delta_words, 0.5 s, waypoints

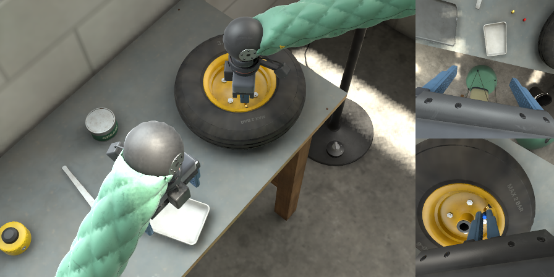R 20 1100 705, 0 100 -1, -10 -1 -99, 9. L -122 920 365, 0 100 0, 67 0 74, 110. Camera 1190, -5 88 47, 100 6 0

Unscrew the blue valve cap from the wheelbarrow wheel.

R away 1 ccw 64 close 9 L right 0 tipaway 0
